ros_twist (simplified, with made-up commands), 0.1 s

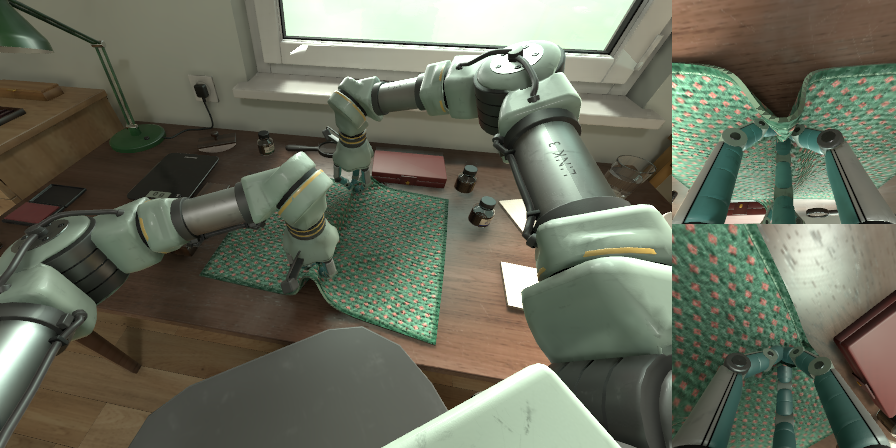R 628 -305 784, 14 -13 -98, -18 -98 11, 1, tips 0 -8 146, 2 1 147, -13 8 146. L 421 -128 784, 15 -13 -98, 19 98 -10, 5, tips 0 8 146, 11 -7 147, -9 -6 147. Base. Head -23 46. Camera 102 -33 1250, 64 -27 -72, -39 -92 0

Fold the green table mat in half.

right_twist: {linear: {x: -0.002, y: -0.004, z: 0.217}, angular: {x: 0.22, y: 0.25, z: 0.00}}
right_gripper: {position: 0.038}
right_thumb: {thumb_x: 0.000, thumb_y: 0.000, thumb_z: 0.000}
right_index: {index_x: 0.000, index_y: 0.000, index_z: 0.000}
right_middle: {middle_x: 0.000, middle_y: 0.000, middle_z: 0.000}
left_twist: {linear: {x: -0.004, y: -0.003, z: 0.215}, angular: {x: 0.21, y: 0.23, z: 0.01}}
left_gripper: {position: 0.033}
left_thumb: {thumb_x: 0.000, thumb_y: -0.039, thumb_z: -0.044}
left_index: {index_x: -0.042, index_y: 0.026, index_z: -0.058}
left_middle: {middle_x: 0.041, middle_y: 0.018, middle_z: -0.063}
cmd_vel: {linear: {x: 0.000, y: 0.000}, angular: {z: 0.00}}
head: {pan: 0.00, tilt: 0.00}
